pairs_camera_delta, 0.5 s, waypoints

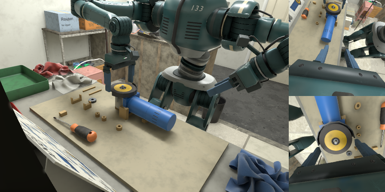R -93 -48 748, -7 88 47, -62 33 -71, 110. L 212 -21 581, -60 38 70, 62 -33 71, 52. Base. Camera 438, 7 -88 -47

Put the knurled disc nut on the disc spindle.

R: position x=-50 y=-18 z=+7 rotation rx=+0.2 ry=-0.3 rz=-0.1 grip=-61 | L: position x=+0 y=+0 z=+0 | base forward=+0 left=+0 turn_left=+0.0
